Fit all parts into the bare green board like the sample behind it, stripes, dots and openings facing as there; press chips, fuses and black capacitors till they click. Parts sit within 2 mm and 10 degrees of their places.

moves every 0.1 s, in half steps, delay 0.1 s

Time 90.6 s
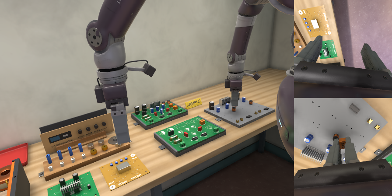C521 R591613479501600501452501412015e599492451 L477570367501600500514500401094e525469340

R451498458499598501500
R451498458499600501500
R451498458499600501500
R451498458501598501500
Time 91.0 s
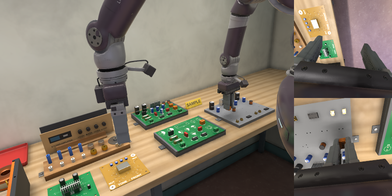C521 R580613471501600500406501465015e592491447 L477570367501600500514500401094e525469339

R451498458501598501500
R453498457500598503500
R451498458500598503500
R451498458499598501500
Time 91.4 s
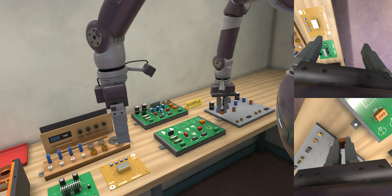C521 R570613462500600501406500533015e585491442 L477570366501600500514500401094e525469339

R450500460499596501500
R450500460500586503500
R454502461500570503500e473506470 Le497502500
R460504464499548501500
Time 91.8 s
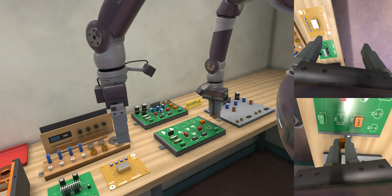C521 R560613454500600500442500581015e578491436 L477570367501600500514500401094e525469339

R465508470499530501500
R472514477500514500500
R482518484
R492516490
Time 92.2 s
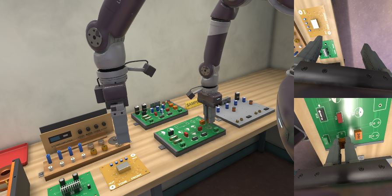C521 R554616449500600500453500588015e573494433 L477570366501600500514500401094e525469339

R497510497
R500504500
R501500499
hold
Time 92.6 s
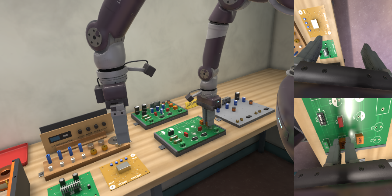C521 R553618449500600500453500588015e572496433 L477570366501600500514500401094e525469339

hold
R500500500
R500502500
R503504500
R503504500
